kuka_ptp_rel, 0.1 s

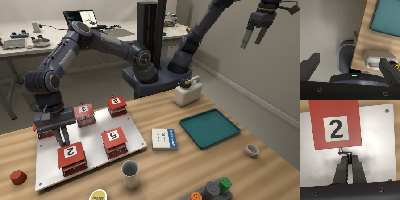R joints -90 -44 -115 63 -48 68 -31, 373 -697 74, 27 -4 -96, -12 -99 1, 8. L joints -27 29 -1 54 -18 105 22, 488 115 349, 0 0 -100, 0 -100 0, 110. Torso joints 439. Base. Camera 812 -661 556, -63 47 -62, 56 83 6

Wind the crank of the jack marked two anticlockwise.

R: PTP_REL {A1 0.46, A2 0.55, A3 0.23, A4 1.42, A5 0.09, A6 -0.56, A7 0.77}
R: GRIP(6.9)
L: PTP_REL {A1 -0.01, A2 0.04, A3 0.00, A4 -0.06, A5 0.00, A6 0.02, A7 0.00}
SET_base({forward 0.0, left -0.3, turn_left -0.03})
